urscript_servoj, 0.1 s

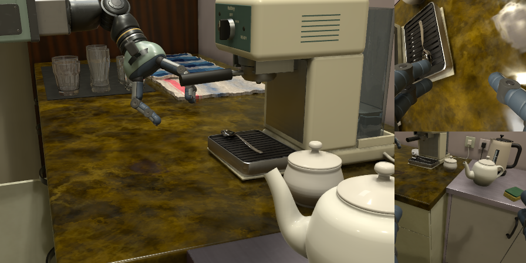R joints 16 88 116 80 -91 -13, 627 -88 192, 26 95 -18, 96 -22 18, 126, tips 0 -75 146, 12 74 147, -12 74 147. L joints 66 91 42 43 -77 -38, 406 580 91, 70 -6 -71, -61 -57 -56, 63, tips 0 40 146, 12 -39 146, -12 -39 147. Torso joints 668. Camera 1025 -84 314, -61 73 -29, 77 64 -1
servoj([0.2834, 1.5303, 0.116, 1.3881, -1.5837, -0.2259]) # right
rq_move(0) # right
set_thumb([0.000, -0.075, 0.146]) # right
set_index([0.012, 0.074, 0.147]) # right
set_middle([-0.012, 0.074, 0.147]) # right
servoj([1.1599, 1.5845, 0.042, 0.7515, -1.3491, -0.6580]) # left
rq_move(128) # left
set_thumb([0.000, 0.040, 0.146]) # left
set_index([0.012, -0.039, 0.146]) # left
set_middle([-0.012, -0.039, 0.147]) # left
set_torso([0.668])

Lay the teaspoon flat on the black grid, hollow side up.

servoj([1.2216, 1.5854, 0.033, 0.7603, -1.3934, -0.7032]) # left
rq_move(124) # left
set_thumb([0.000, 0.041, 0.146]) # left
set_index([0.012, -0.041, 0.146]) # left
set_middle([-0.012, -0.041, 0.147]) # left
